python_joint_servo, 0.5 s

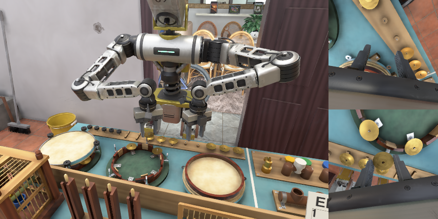R joints 62 20 -80 115 -114 100 -123, 320 -24 889, -1 -1 -100, 54 -84 0, 43. L joints 95 50 -118 135 -105 71 127, 290 170 888, 0 -1 -100, -65 76 -1, 54. Torso joints 433. Base. Camera 998 214 1398, -85 -21 -48, -25 97 0
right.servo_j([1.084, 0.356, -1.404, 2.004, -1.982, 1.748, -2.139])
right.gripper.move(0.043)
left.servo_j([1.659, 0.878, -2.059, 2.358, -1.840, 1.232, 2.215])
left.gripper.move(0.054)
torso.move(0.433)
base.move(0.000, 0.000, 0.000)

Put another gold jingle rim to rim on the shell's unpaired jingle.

right.servo_j([1.091, 0.194, -1.423, 1.729, -2.031, 1.686, -2.172])
right.gripper.move(0.033)
left.servo_j([1.560, 1.204, -2.152, 2.434, -2.045, 1.204, 2.024])
torso.move(0.432)
